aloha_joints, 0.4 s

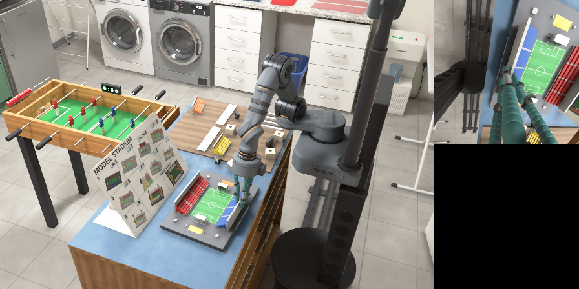R joints -13 -66 27 120 -5 29 -78, 280 389 65, 1 14 -99, 54 83 13, 21. Torso joints 756. Base. Camera -76 1466 1173, 31 -74 -60, -92 -40 1
[-0.219, -1.152, 0.472, 2.089, -0.090, 0.509, -1.366, 0.17, 0.756, 0.000, 0.000, 0.000]

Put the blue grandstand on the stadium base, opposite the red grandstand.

[-0.223, -1.152, 0.442, 2.092, -0.103, 0.539, -1.365, 0.17, 0.756, 0.000, 0.000, 0.000]
